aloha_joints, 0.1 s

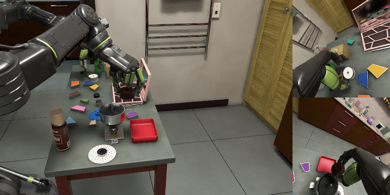R joints 89 10 -80 87 -129 96 -98, 546 24 160, 1 0 -100, 98 -17 1, 33, tips 15 23 124, 25 71 125, 7 70 125, -10 41 57, -22 41 51. L joints 90 100 -100 136 46 -73 80, 345 430 67, 0 0 -100, -81 -58 0, 57, tips 15 -11 124, 24 -83 125, 6 -83 125, -9 -40 66, -21 -39 59. Torso joints 226. Base. Camera 614 -612 482, -2 88 -48, 100 2 1
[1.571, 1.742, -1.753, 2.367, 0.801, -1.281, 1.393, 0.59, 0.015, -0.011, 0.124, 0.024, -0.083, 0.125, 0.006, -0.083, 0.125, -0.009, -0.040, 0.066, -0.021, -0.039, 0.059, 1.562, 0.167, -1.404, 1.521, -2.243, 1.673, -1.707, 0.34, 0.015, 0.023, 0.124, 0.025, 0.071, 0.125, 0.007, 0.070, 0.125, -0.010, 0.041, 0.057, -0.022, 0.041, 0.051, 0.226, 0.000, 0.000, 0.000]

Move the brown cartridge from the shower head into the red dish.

[1.565, 1.737, -1.789, 2.363, 0.765, -1.259, 1.416, 0.58, 0.015, -0.011, 0.124, 0.024, -0.082, 0.125, 0.006, -0.083, 0.125, -0.009, -0.040, 0.066, -0.021, -0.039, 0.059, 1.570, 0.086, -1.411, 1.367, -2.263, 1.723, -1.630, 0.19, 0.019, 0.060, 0.110, 0.022, 0.051, 0.119, 0.006, 0.051, 0.118, -0.011, 0.042, 0.057, -0.022, 0.042, 0.050, 0.223, 0.000, 0.000, 0.000]
